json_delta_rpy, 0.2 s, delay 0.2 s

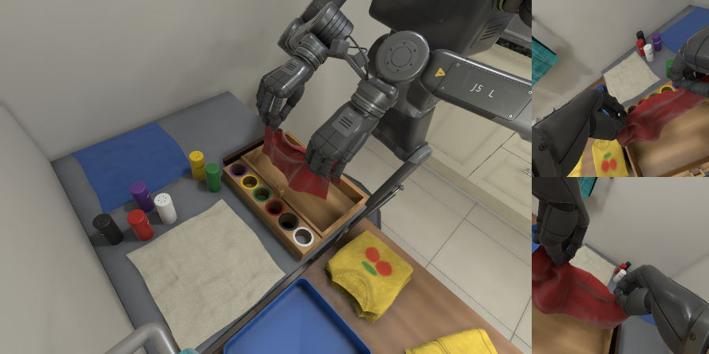R 466 48 208, 23 11 -97, 96 17 24, 0, tips 18 53 119, 23 60 126, 4 54 124, -13 53 122, -28 54 109. L 447 185 209, -13 -9 -99, -97 -18 14, 0, tips 18 -49 120, 23 -61 126, 4 -56 124, -12 -54 122, -27 -55 109. Base. Camera 755 425 608, -37 -50 -78, -86 50 8

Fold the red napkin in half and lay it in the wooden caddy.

{}
